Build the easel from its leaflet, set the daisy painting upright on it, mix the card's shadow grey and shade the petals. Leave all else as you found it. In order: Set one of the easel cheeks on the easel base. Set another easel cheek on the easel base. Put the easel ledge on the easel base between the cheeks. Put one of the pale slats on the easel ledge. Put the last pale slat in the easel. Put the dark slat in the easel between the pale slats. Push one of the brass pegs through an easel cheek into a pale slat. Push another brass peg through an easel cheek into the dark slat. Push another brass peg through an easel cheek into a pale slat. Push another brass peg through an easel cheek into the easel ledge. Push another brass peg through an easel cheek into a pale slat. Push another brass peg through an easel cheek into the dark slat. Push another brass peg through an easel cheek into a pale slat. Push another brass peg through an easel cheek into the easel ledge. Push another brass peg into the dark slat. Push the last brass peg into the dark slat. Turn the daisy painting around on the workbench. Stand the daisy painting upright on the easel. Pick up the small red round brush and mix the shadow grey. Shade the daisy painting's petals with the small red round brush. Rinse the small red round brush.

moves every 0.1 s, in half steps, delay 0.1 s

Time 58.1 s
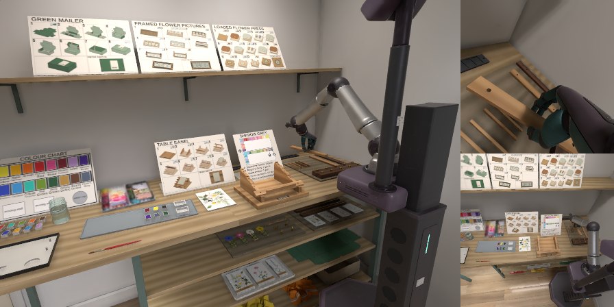C516 R621610650505600505582493558026t515525624i524566626m507566625r490543556l478542551e631510564

R436440400508462492500
R430462392510460492500
R429478387510458492500
R428490385510456492500
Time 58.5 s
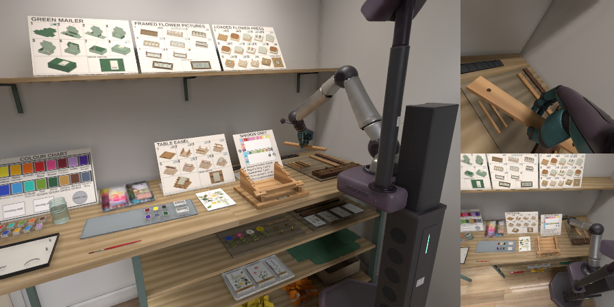C516 R610599633509599511567486573026t515525624i524566626m507566625r490543555l478542551e632499548

R428496383512456493500
R426498383512456493500
R428500383512458493500e501482453
R428500383512458495500
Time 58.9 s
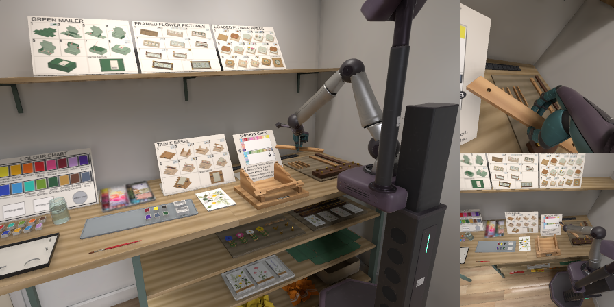C516 R598598616509598519548479585026t515525624i524566626m507566625r490543556l478542551e632494536

R430500386513456497500
R428500383515456498500
R428500383515456498500
R428502383515456500500
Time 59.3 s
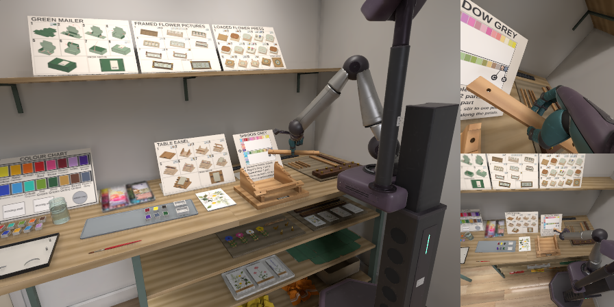C516 R584598594505595531520469593026t515525624i524566626m507566625r490543555l478542551e632492528

R430504386513456499500
R432512386513456499500
R432520386514458501500
R431530388514458503500
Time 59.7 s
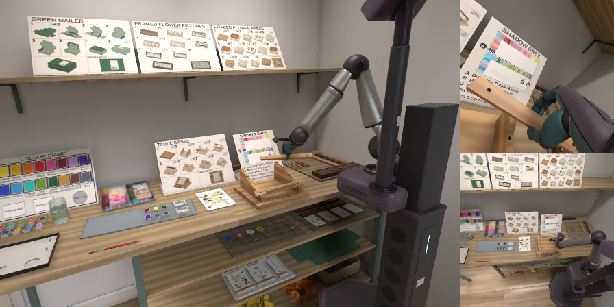C516 R571599575497592539495461592026t515525624i524566626m507566625r490543555l478542551e629492523

R433538390514458503500
R437546398512458503500
R442554411511462505500
R457566448507474504500
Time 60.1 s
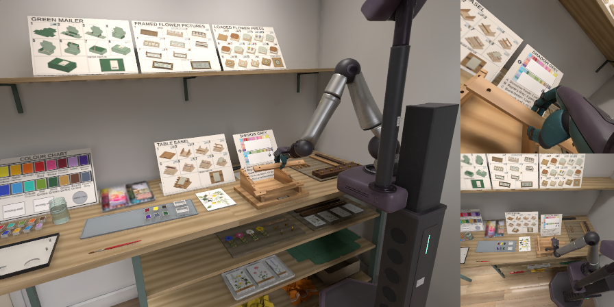C516 R558605556486588544474453584026t515525624i524566625m507566625r490543555l478542551e619496521

R471572483
R486554505t502512497m499495499
hold
hold
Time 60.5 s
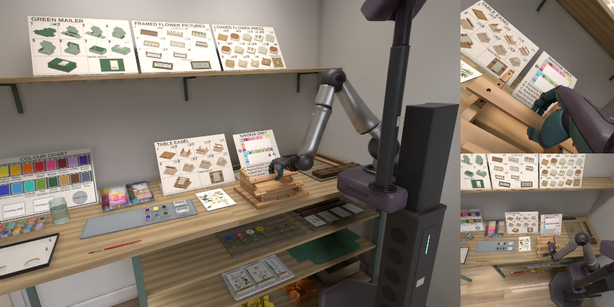C516 R551616550479587545465450579026t515525624i524566625m507566625r490543556l478542551e606504521

hold
R503506503502498499500
R501514504
R500518506502498499500
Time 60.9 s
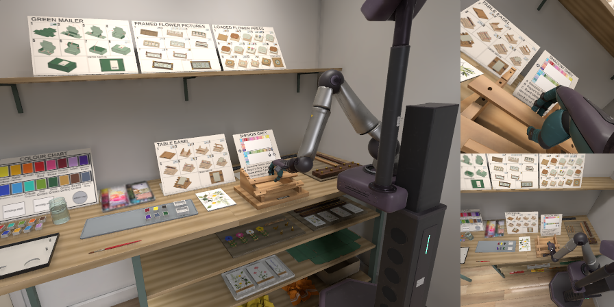C516 R551617551479587545465450579026t515525624i524566625m506566625r490543555l478542551e605505521

R500518506
R502512500
R503508497
R503502497493500496500
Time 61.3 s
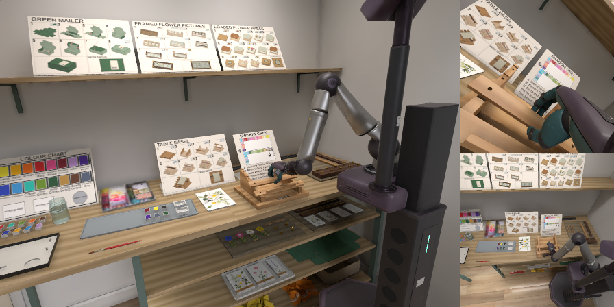C516 R551620552479586546464450578026t515525624i524566625m506566625r490543555l478542551e602508521

R502502500484500492500
R499500506476500490500
R500500508474500489500
R500500506482500491500
